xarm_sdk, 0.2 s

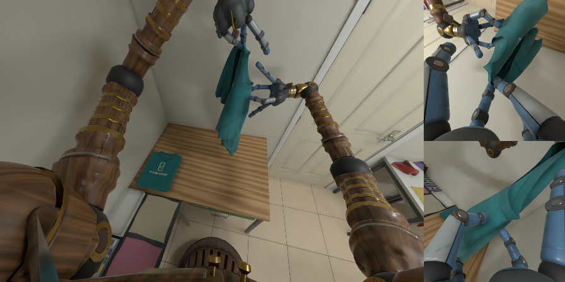R 801 -63 1470, -16 98 -9, 99 16 0, 40, tips 0 -30 179, 145 0 159, 0 30 179, -143 0 160. L 793 21 1696, 53 -31 -79, -63 47 -61, 0, tips 0 9 183, 115 0 177, 0 -9 184, -115 0 177. Base. Head 11 49. Camera 117 13 1865, 64 12 -76, 18 -98 0
right.set_servo_cartesian([800.9, -62.8, 1470.0, 177.9, -85.0, 101.4])
right.set_gripper_position(173)
right.move_thumb(0.0, -29.7, 178.7)
right.move_index(144.6, 0.0, 158.9)
right.move_middle(0.2, 29.7, 178.9)
right.move_ring(-142.9, 0.0, 160.4)
left.set_servo_cartesian([793.4, 20.7, 1696.0, -142.0, 3.0, -124.2])
left.set_gripper_position(0)
left.move_thumb(0.0, 9.0, 182.9)
left.move_index(115.2, -0.1, 177.0)
left.move_middle(-0.4, -9.5, 183.6)
left.move_ring(-115.3, -0.1, 176.7)
base.move(0.0, 0.0, 0.0)
head.move(10.6, 49.0)

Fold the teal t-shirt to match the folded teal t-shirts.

right.set_servo_cartesian([799.0, -54.6, 1468.9, 178.7, -85.0, 100.6])
right.set_gripper_position(172)
right.move_thumb(0.0, -29.1, 178.2)
right.move_index(146.7, 0.0, 157.5)
right.move_middle(0.2, 30.0, 179.1)
right.move_ring(-146.5, 0.0, 156.9)
left.set_servo_cartesian([793.7, 20.8, 1696.1, -142.0, 3.1, -124.2])
left.move_thumb(0.0, -15.0, 169.3)
left.move_index(115.5, -0.1, 177.0)
left.move_middle(-0.3, 22.6, 164.8)
left.move_ring(-115.1, -0.1, 176.8)
base.move(0.1, -0.1, 0.0)
